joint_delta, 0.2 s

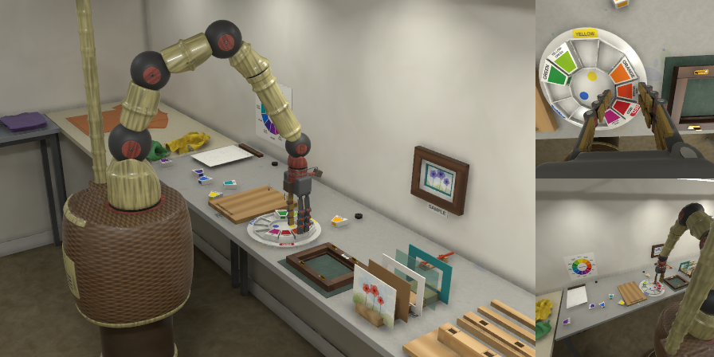R joints 12 19 39 93 0 28 160, 545 -108 878, 0 0 -100, 13 -99 0, 56. Torso joints 277. Base. Camera -385 -1808 1846, 40 83 -38, 90 -44 0

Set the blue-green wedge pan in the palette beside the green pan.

R461460492526497518487500 B500500500
